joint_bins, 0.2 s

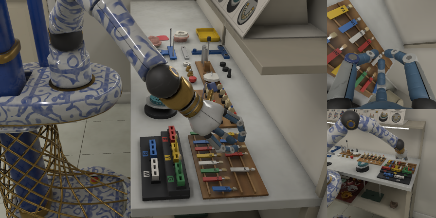R joints 71 45 20 86 47 35 -34, 522 -445 81, 72 2 -70, 33 -89 32, 15, tips 0 -16 146, 13 8 146, -14 7 147. Torso joints 454. Base. Camera 285 -1126 596, 8 85 -52, 100 -8 0

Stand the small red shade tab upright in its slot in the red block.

74 134 83 105 91 135 199 27 128 128 128 128 128 128 128 128 128 128 128 128 128
